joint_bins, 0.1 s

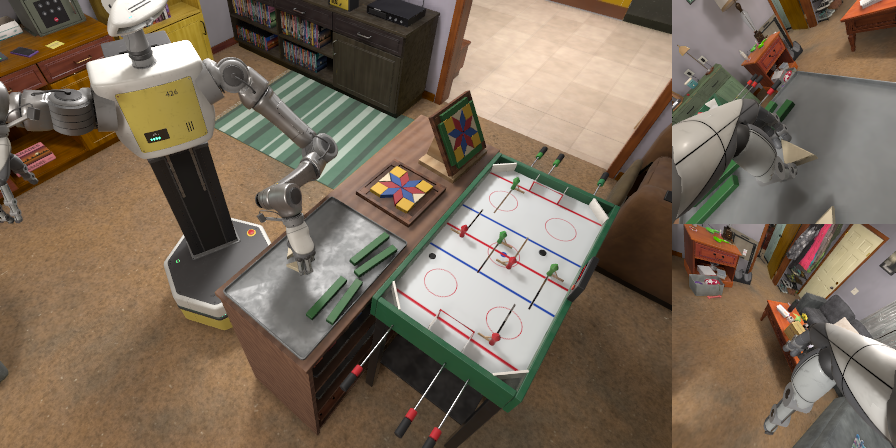R joints 90 115 -55 134 -85 89 -113, 376 -369 436, -1 0 -100, 91 -42 -1, 104, tips 9 -10 133, 25 112 135, 7 113 135, -11 113 131. L joints 28 39 -40 116 20 -84 55, 613 209 66, -3 0 -100, -100 0 3, 33, tips 14 -26 134, 26 -76 136, 6 -74 135, -11 -45 62. Torso joints 747. Base. Camera 1293 -21 1129, -56 30 -77, 46 89 0

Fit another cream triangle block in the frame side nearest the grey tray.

128 128 128 128 128 128 128 255 128 128 128 128 128 128 128 128 128 128 128 128 128 136 135 134 141 118 132 44 128 128 128 128 128 128 128 128 128 128 128 128 128 128 128 128
